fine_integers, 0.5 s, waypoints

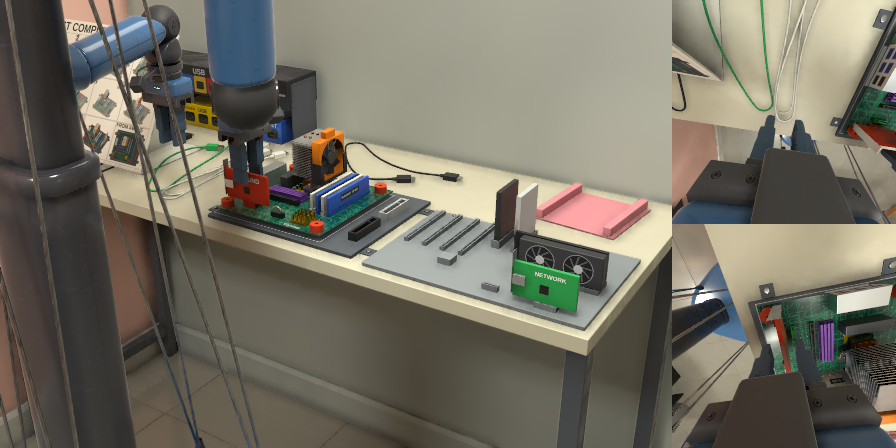R 333 16 906, 0 0 -100, 100 0 0, 33. L 349 225 934, 0 0 -100, 0 -100 0, 26. Base. Camera -798 -1001 1489, 74 53 -42, 58 -82 -3
33326,1612,90607,-22205,-22202,-36,3280,34911,22491,93449,31390,-8,-1,2641,0,0,0

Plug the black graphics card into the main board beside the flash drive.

33441,1449,92207,-22123,-22105,-141,3193,34821,22532,93558,31414,6,-7,2641,1,26,1
